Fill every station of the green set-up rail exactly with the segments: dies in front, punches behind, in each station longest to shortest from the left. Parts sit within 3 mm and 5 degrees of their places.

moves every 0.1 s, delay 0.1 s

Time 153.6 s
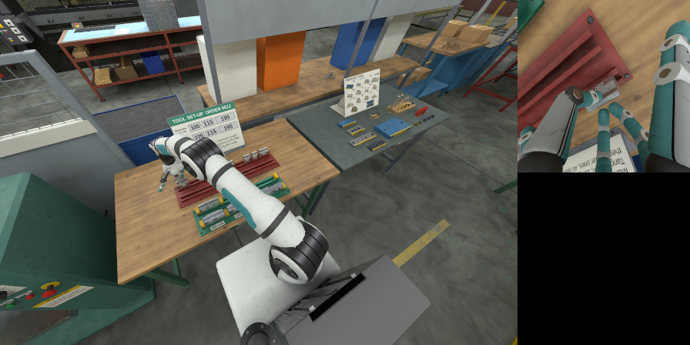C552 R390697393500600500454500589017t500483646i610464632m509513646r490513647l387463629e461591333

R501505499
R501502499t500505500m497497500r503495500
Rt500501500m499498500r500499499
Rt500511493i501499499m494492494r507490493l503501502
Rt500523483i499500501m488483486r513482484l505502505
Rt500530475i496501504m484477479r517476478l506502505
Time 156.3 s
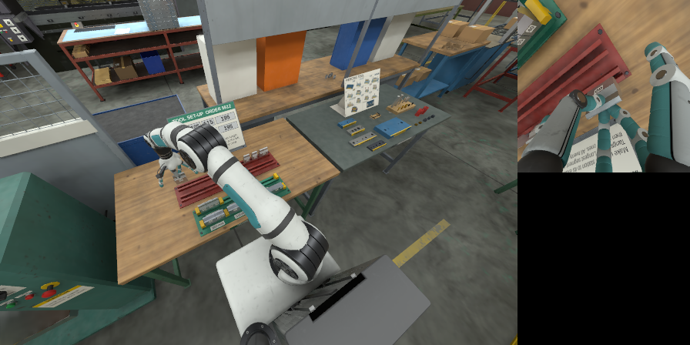C552 R393682389500600501454499589005t500490645i589471645m506509645r494509646l411471645e465577329

R549493476
R552497480
R554497484
R555497486
R555497487
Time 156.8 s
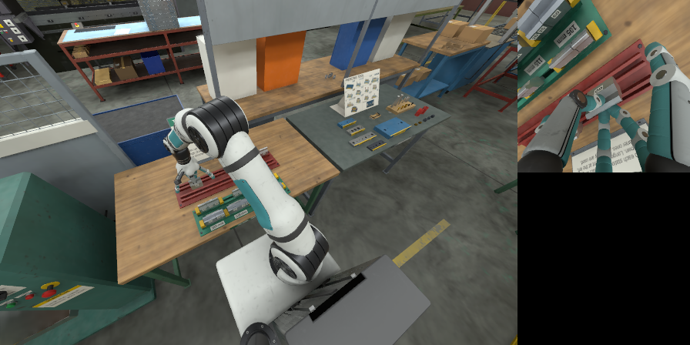C552 R421678377499600501454499589005t500490645i589471645m506509645r494509646l411471645e479555321

R555497489
R554497491
R551499492
R543500493
R533500495
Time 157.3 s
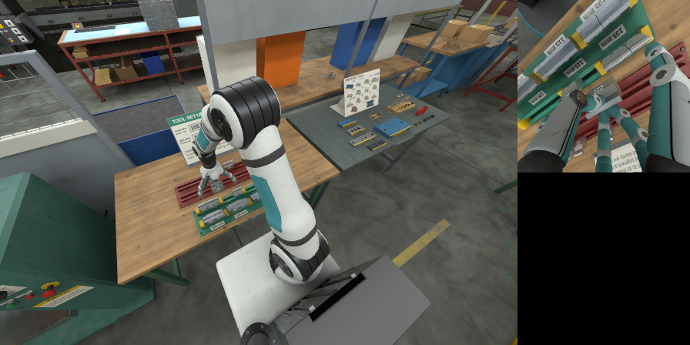C552 R449678371499600500454499589005t500490645i589471645m506509645r494509646l411471645e494544316

R521499497
R510498499
hold
hold
Rt500527479m486477480r514475479
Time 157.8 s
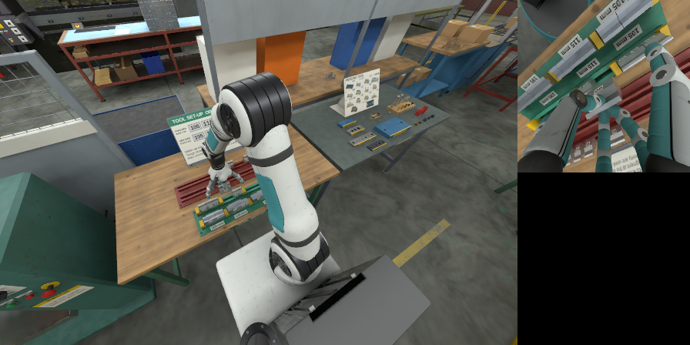C552 R456679370500600500454500589005t500490645i589471645m506509645r494509646l411471645e498541315

hold
hold
R502498500
hold
R501498500
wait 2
R501507499
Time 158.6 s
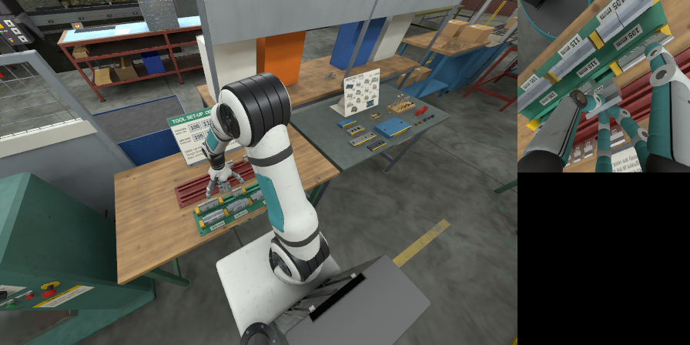C552 R456679371500600500454500589005t500490645i589471645m506509645r494509646l411471645e498542315

R501517499501500501500
R502521500
R502519500
R502515500
R503511500
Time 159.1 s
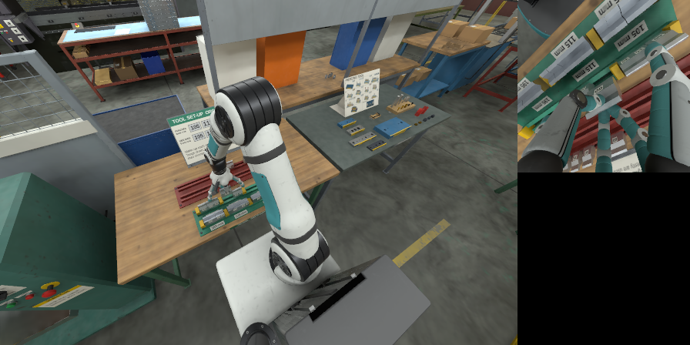C552 R456689371499600501454499589005t500490645i589471645m506509645r494509646l411471645e494545320

R503509500
R502509500
R501510500
R501510499
R501509499
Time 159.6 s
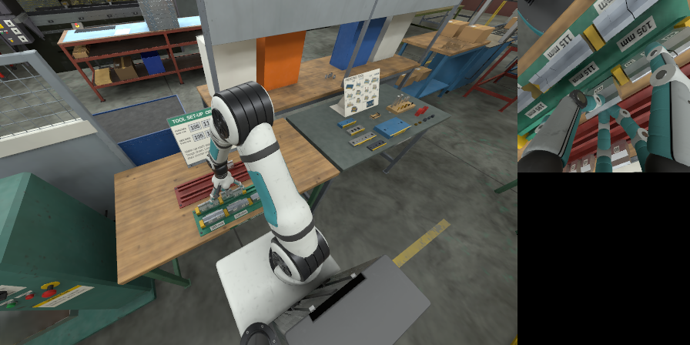C552 R456696371499600501454499589005t500490645i589471645m506509645r494509646l411471645e491549324

R502507500
R502505500
R502503499m487476480r513475479
hold
hold
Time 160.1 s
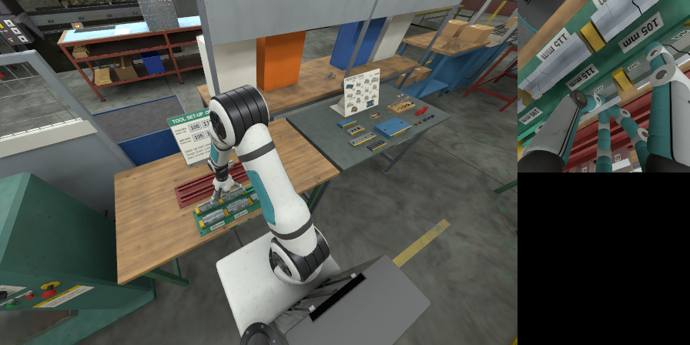C552 R456701371499600501454499589005t500489645i589471645m506509645r494509646l411471645e490552326

hold
R501500500t500515491m493487491r507486491
Rt500501500m500499500r500499500
Rt500499500m500501500r500501500
R501501500
Rt500500499m500500499r500501499
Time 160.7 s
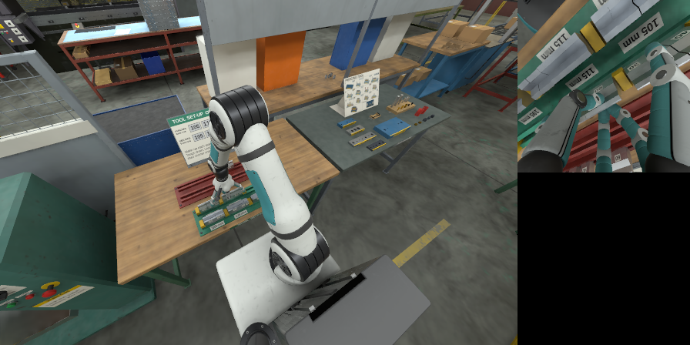C552 R456701371499600501454499589008t500488646i589471645m507510646r493510646l411471645e489552327

Rt500500499m501501499r499501499
R501498499t500499499
R502490499
R502480501t500500499r500501500
R506473510
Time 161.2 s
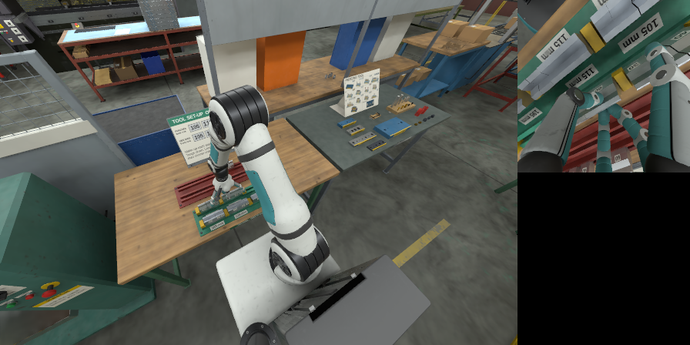C552 R456701371499600501454499589012t500486646i589471645m508511645r492511646l411471645e490551326

R511473521t500499501i509497495m501501501r499502501l491497495
R517482533i516495491m501502501r498502501l484495491
R521492541t500498501i516495490l484495491
R522498544i513496490m501501501l486495490
R522499545i509497493m501501501l491497493
